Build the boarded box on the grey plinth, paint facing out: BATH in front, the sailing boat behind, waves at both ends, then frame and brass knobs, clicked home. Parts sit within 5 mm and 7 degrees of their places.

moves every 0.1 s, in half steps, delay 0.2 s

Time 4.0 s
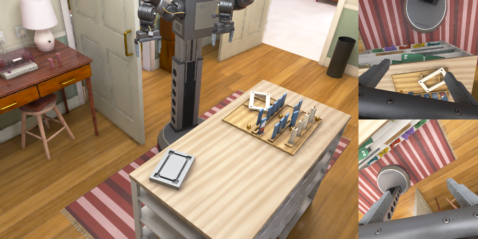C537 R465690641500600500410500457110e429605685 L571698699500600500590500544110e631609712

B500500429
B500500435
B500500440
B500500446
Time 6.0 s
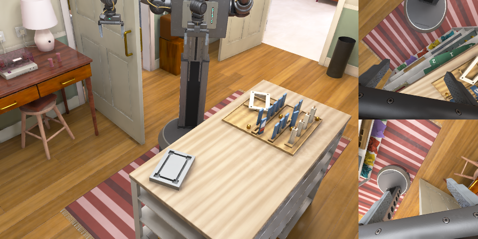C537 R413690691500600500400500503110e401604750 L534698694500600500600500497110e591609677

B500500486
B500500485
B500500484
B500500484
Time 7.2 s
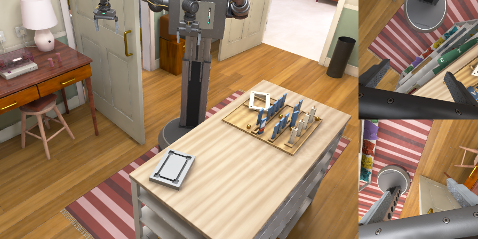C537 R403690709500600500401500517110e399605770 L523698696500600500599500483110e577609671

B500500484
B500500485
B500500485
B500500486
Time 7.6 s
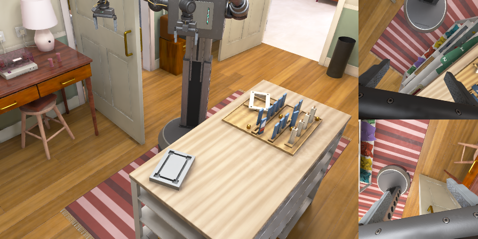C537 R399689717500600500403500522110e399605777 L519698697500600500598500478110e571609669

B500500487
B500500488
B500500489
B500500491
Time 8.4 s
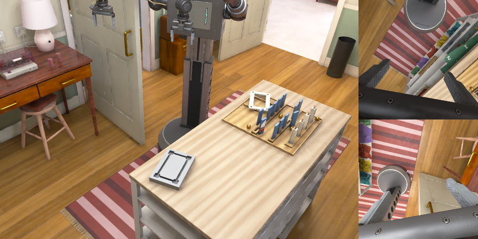C537 R396690728500600500404500529110e400605788 L514698699500600500596500471110e564609667

B500500498
hold
hold
hold
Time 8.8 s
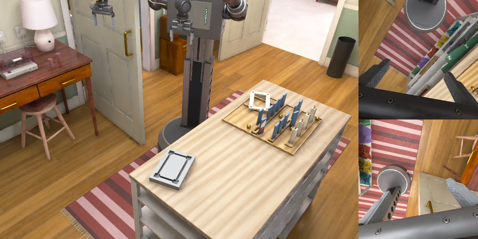C537 R395689729500600500405500530110e400605789 L513698699500600500595500470110e563609667

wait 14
L517510489500498500460
L537518476500496500460
L562530460500488500460
L581538448500478500460
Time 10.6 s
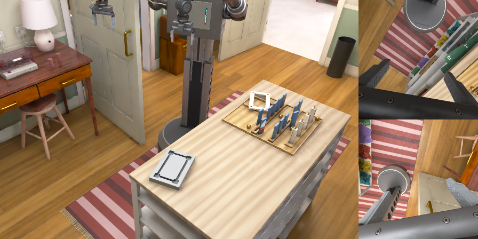C537 R395690729500600500405500530110e400604789 L515699698500600500596500471106e563609666

L592544440500462500466
L596546437500448500500
L596546437500434500500e603534463
L594544441500424500500e605532471
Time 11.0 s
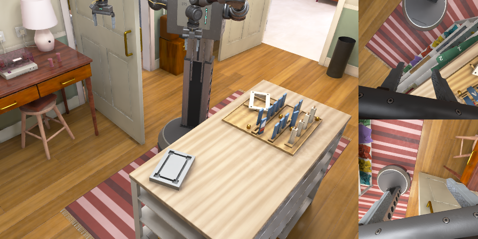C537 R395690729500600500405500530110e400605790 L528705689500600500599500485056e577615657

L596542442500418500500e610534479
L599542444500418500500e613538487
L601542444500418500500
L602540447499418497500e616532502
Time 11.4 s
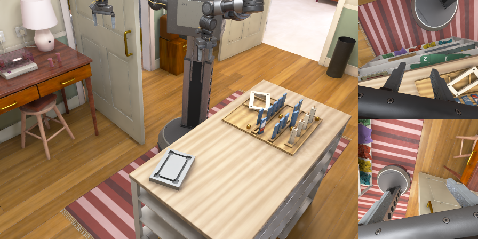C537 R395690729500600500405500530110e400604790 L550715675500600500591500541051e598623650

L603538450499420497500e613514516
L605534451498420499500e614514528
L605532453500418500500e619524535
L608530457500418500500
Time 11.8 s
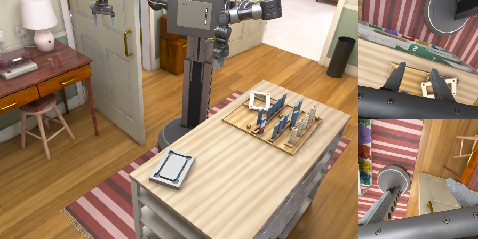C537 R395689729500600500405500530110e400605790 L570723665500600500554500584051e622629651

L610528458498420499500
L612528459498418499500
L612526462500418500500
L612524463500418500500e593538564
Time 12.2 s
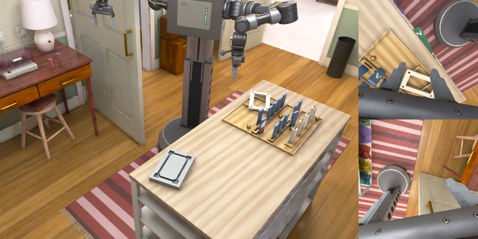C537 R395689729500600500405500530110e400605790 L592728656500600500500500600051e646636659

L612524466499420497500e578530563
L612524466499420497500
L612524466498420499500
L613522464498418499500
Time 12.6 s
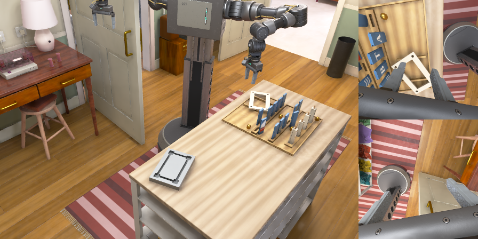C537 R395690729500600500405500530110e400604790 L615733649500600500446500584051e665644671

L615524465501418498500
L613524464501418498500
L612522463498420499500
L612522462498418499500
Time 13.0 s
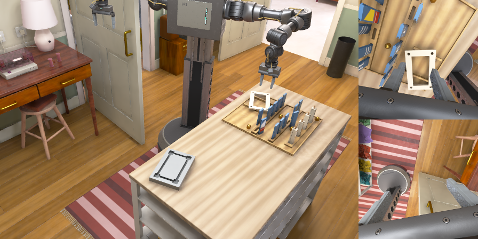C537 R395689729500600500405500530110e400605790 L635737643499600500412499548051e676652683

L613522464498420499500
L613522464499420497500
L612522462499420497500
L612522462499420497500e490496484
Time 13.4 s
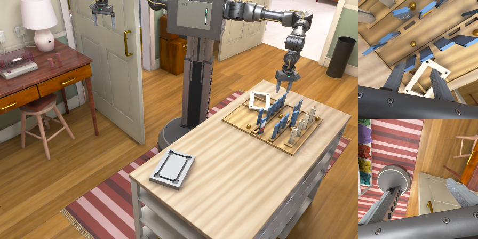C537 R395689729500600500405500530110e400605790 L660742635499600500401499486051e680657689

L611522461498430499500
L611520461498440499500
L608522462499456497500
L603522463499470497500
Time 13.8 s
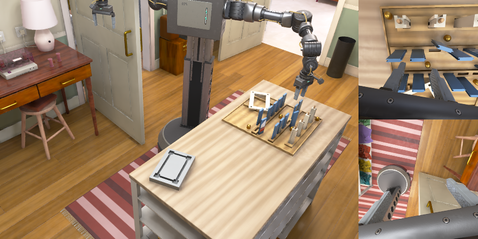C537 R395689729500600500405500530110e400604790 L683746629499600500421500438051e679658687

L579516469498486499500
L553510476498496499500e445540437
L524506483
hold
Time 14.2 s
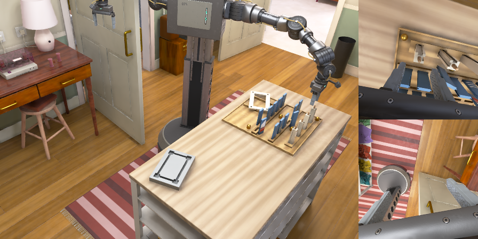C537 R395689729500600500405500530110e400605790 L702750623499600500435500424051e670662674

hold
hold
hold
hold
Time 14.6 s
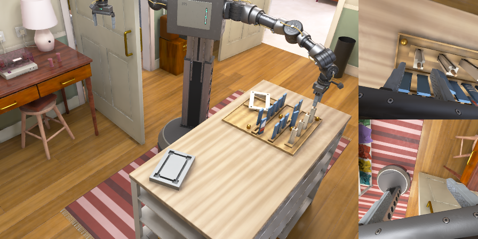C537 R395689729500600500405500530110e400604789 L704750622500600500434500424051e665666669

L499502497
L499504497
hold
hold
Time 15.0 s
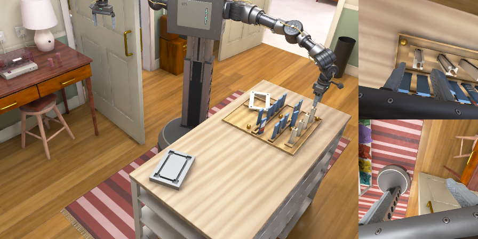C537 R395689729500600500405500530110e400604789 L704750622500600500434500425051e665666669

hold
L497520501
L495540502
L495560502500498500500
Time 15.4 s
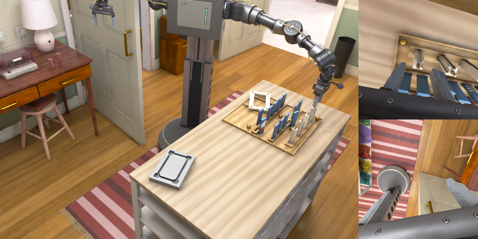C537 R395689729500600500405500530110e400604789 L704751621500600500434500425051e664666668

L497568501
L500572500
L502570501
L500562500
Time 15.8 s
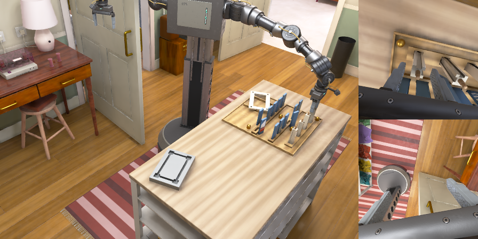C537 R395689729500600500405500530110e400604790 L703760622500600500435500424051e663672668

L500548500
L500528500
hold
hold
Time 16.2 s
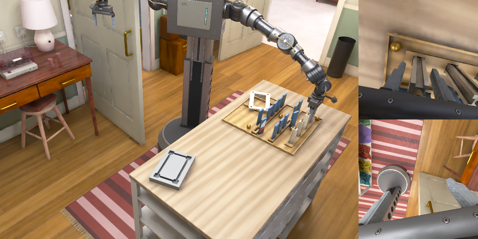C537 R395689729500600500405500530110e400604790 L703773622500600500435500424051e659682667

L501502498500500500460
L499502497500500500460
L498502499500500500460
L500502500500500500467
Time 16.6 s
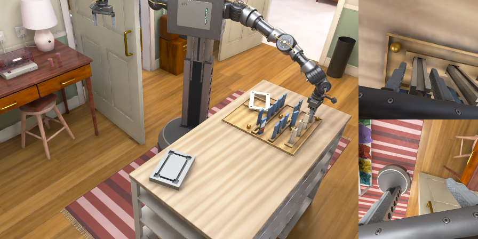C537 R395689729500600500405500530110e400604789 L703774622500600500435500424041e659684667

hold
hold
hold
hold
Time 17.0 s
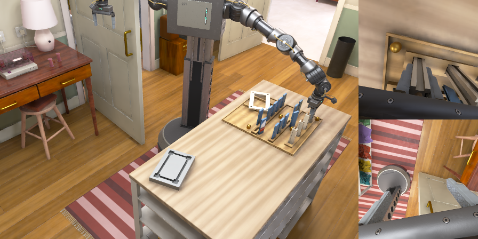C537 R395689729500600500405500530110e400604789 L703774622500600500435500424024e659684667

hold
hold
L502502501
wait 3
L500480500
L497456501
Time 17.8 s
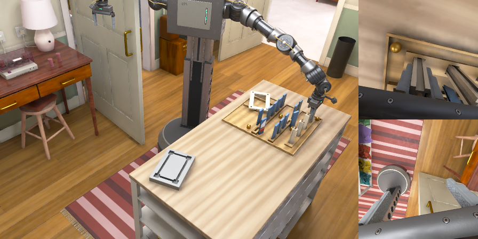C537 R395689729500600500405500530110e400604789 L703774622500600500435500424024e659684667

L490424502
L475404505
L451400508
L429410510
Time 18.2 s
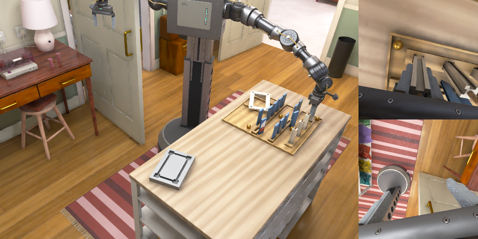C537 R395689729500600500405500530110e400604789 L703768622500600500435500424024e663676668

L420430510500498500500
L418448509500496500500
L419466508502492501500
L419474508502490501500
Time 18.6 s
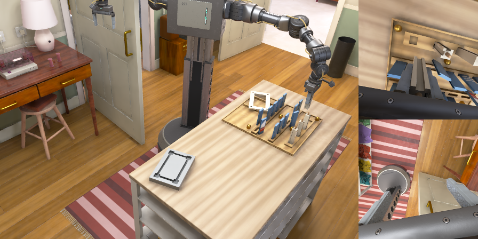C537 R395689729500600500405500530110e400604789 L691747623500600499435500424024e674661679

L417480508502486501500
L418484509502484501500e501484503
L416488510501484503500e498480499
L416490510499484502500
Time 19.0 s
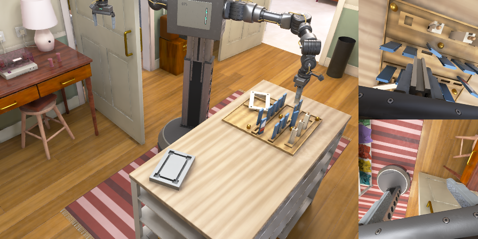C537 R395689729500600500405500530110e400604789 L675741625501600500440500420024e677659683

L416494510500482500500
L417496508502480501500e485484481
L417500508502480501500e482482477
L417498508499482502500e479484475
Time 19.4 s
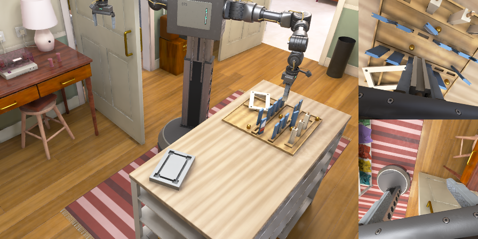C537 R395689729500600500405500530110e400605789 L658738627501600499450500413024e676656682

L416500510500482500500
L417500508499482502500
L417502508501482503500e471482469
L418502509502482501500e463480463
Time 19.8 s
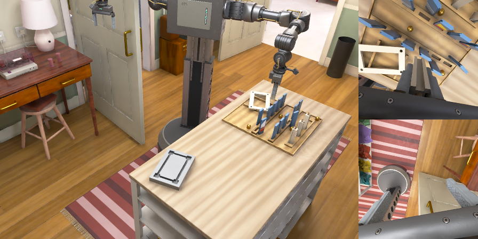C537 R395689729500600500405500530110e400604789 L641738629501600500462500407024e672653677

L417500508502480501500e461480462
L417500508500480500500e460488461
L416502510500482500500e457490462
L416500510500482500500e451488461
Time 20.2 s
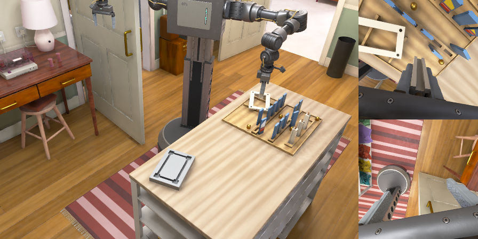C537 R395689729500600500405500530110e400604789 L624738630500600500474500403024e665650670

L416500510499482502500
L417500508499480502500
L417502508502482501500
L417502508502482501500
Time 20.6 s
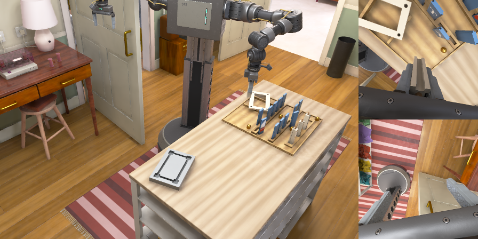C537 R395690729500600500405500530110e400605790 L610738632501600500486500401024e656648662

L417500508500482500500e434486463
L416502510500480500500e430474466
L416500510500482500500e426474468
L417500508500482500500e427486471
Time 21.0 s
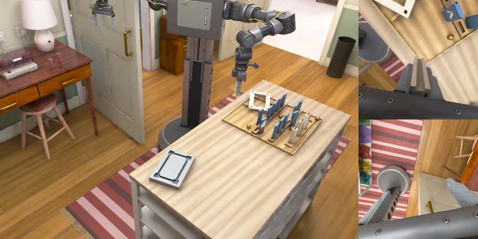C537 R395689729500600500405500530110e400605790 L591738634500600500500500400024e643647654

L417500508499482502500e432492476
L418502509499482502500
L418502509500482500500
L418500509500482500500
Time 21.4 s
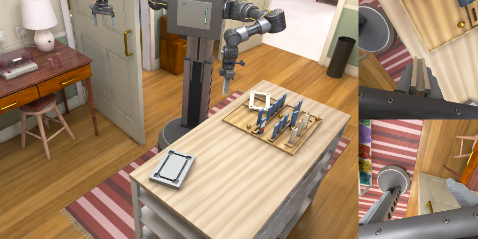C537 R395690729500600500405500530110e400604789 L574737636500600500513500401024e628644648

L417500508502480501500
L417502508502482501500
L417502508500482500500
L418502509499482502500e420496497
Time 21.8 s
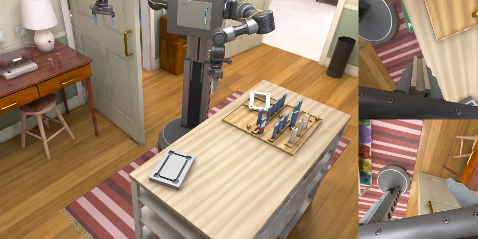C537 R395689729500600500405500530110e400604789 L560737637500600500524500403024e613645645

L418500509499482502500e419496500
L418500509500482500500e419486505
L416500510500482500500e414484509
L417500508499482502500e417488513
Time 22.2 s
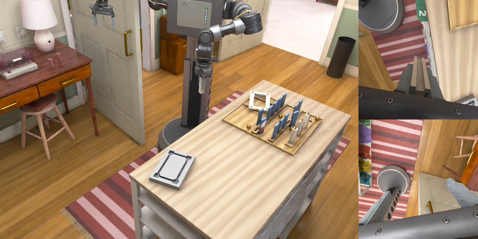C537 R395689729500600500405500530110e400604789 L541737639500600500538500408024e597645643

L417500508499482502500
L418502509500482500500
L418502509500482500500
L418502509500484500500
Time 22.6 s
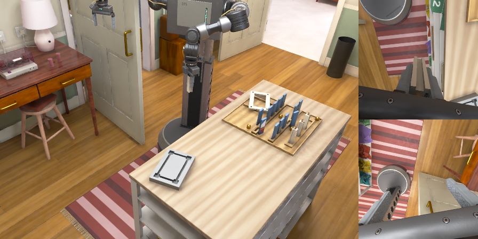C537 R395690729500600500405500530110e400605789 L524737641500600500550500413024e580644646

L417500508499486502500
L416500510499490502500
L416502510500492500500
L418502509498494499500
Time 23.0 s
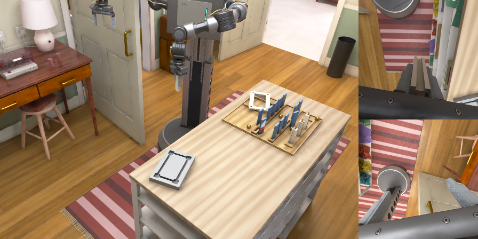C537 R395689729500600500405500530110e400604789 L507737643500600500559500419024e564646650

L433500508
L448500504
L472500501
L491502500
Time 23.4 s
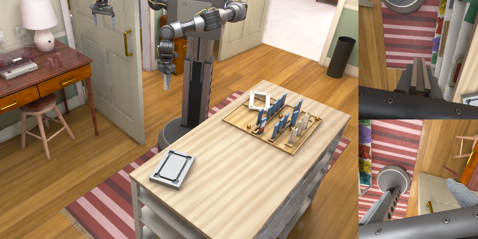C537 R395690729500600500405500530110e400604789 L491737645501600500563500422024e548649658

Le499492502
hold
hold
hold
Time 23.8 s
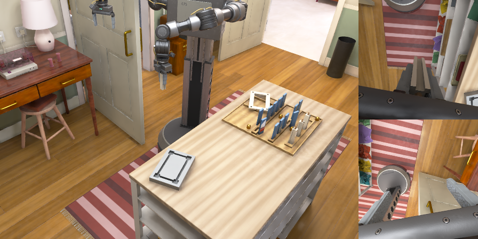C537 R395690729500600500405500530110e400605789 L488737645500600500563500422024e544649660

B502500499
B508500494
B518500487
B527500481
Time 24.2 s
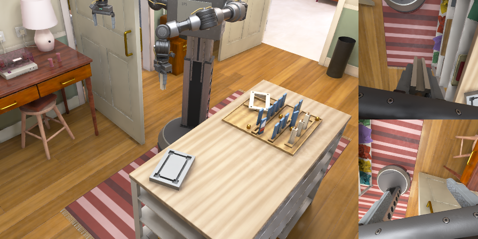C537 R395689729500600500405500530110e400605789 L487736645500600500562500422024e544649660

B536499475
L494506495 B543499469
R496504498 B551498465
B556498462
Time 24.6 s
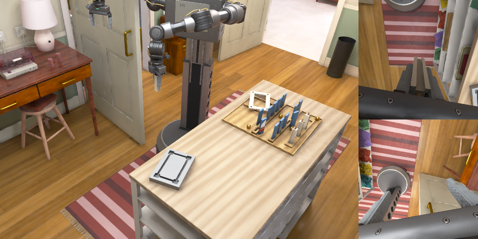C537 R390689727500600500406500535110e398605787 L478736638500600499558500419024e534649650

R499502502 B562498458
B565497456
B567497453
B567497454
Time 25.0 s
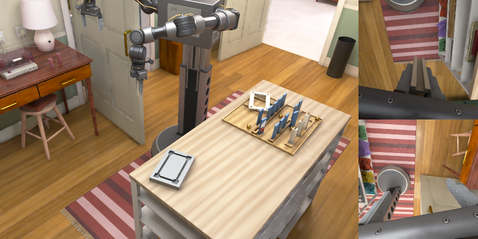C537 R377689722500600500411500546110e392605781 L453736624500600500548500412024e511649629

B568497455
B566497455
B564497456
B560497459
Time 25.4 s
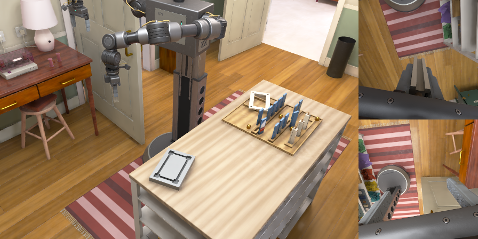C537 R360690718500600500419500558110e383605775 L421737610500600500535500406024e480649607

B554498464
B547498469
B540499473
B533499478
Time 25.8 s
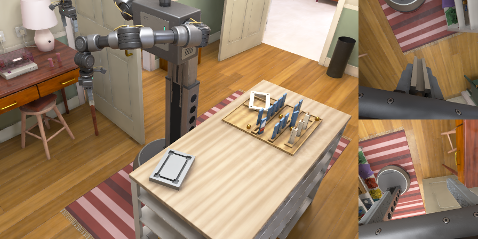C537 R346690717500600500426500567110e375605770 L394737603500600500524500403024e449649592

B524499484
R503500499 L504500500 B515499490
R504500500
B502499504
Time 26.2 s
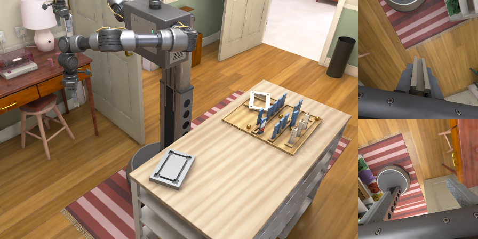C537 R336690717500600500432500573110e371605768 L374737599500600500516500401024e431649585

L506498501 B503500512
B506500521
R497504494 L498504495502498501500 B508500531
L497506492 B511500541
